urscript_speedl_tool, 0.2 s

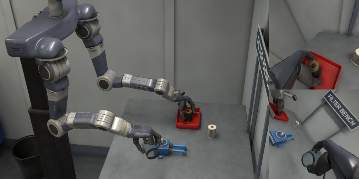R 11 983 1148, 34 93 -11, 92 -30 26, 50, tips 16 14 124, 24 79 125, 6 79 125, -10 43 56, -22 42 51. L 226 1122 1564, 24 94 -25, -71 -1 -70, 64, tips 15 -7 125, 24 -86 125, 6 -86 125, -10 -41 64, -22 -40 57. Base. Camera 2014, -3 52 85, 100 5 0

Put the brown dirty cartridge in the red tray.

speedl(in_tool([0.000, 0.000, 0.000, 0.00, 0.00, 0.00]), a=5) # right
rq_move(162) # right
set_thumb([0.000, 0.000, 0.000]) # right
set_index([0.000, 0.000, 0.000]) # right
set_middle([0.000, 0.000, 0.000]) # right
set_ring([0.000, 0.000, 0.000]) # right
set_little([0.000, 0.000, 0.000]) # right
speedl(in_tool([0.000, 0.001, -0.060, 0.00, 0.00, 0.00]), a=5) # left
rq_move(84) # left
set_thumb([0.000, 0.000, 0.000]) # left
set_index([0.000, 0.000, 0.000]) # left
set_middle([0.000, 0.000, 0.000]) # left
set_ring([0.000, -0.001, 0.006]) # left
set_little([0.003, 0.000, 0.008]) # left
set_base([0.000, 0.000, 0.00])
